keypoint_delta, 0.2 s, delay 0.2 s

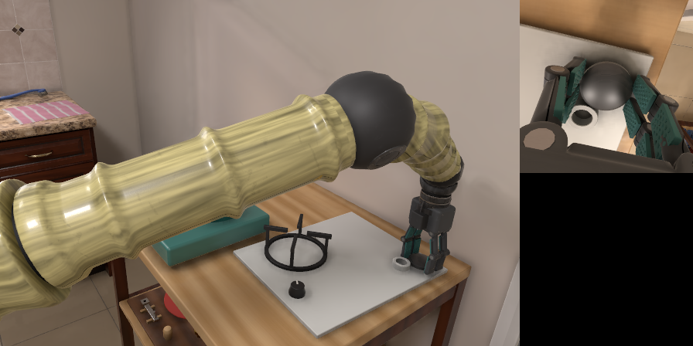R 401 570 825, 0 100 -1, 49 -1 -87, 57. Camera 602, 1 40 91, 100 -3 0

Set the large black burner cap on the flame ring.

R481462507507500487493500511
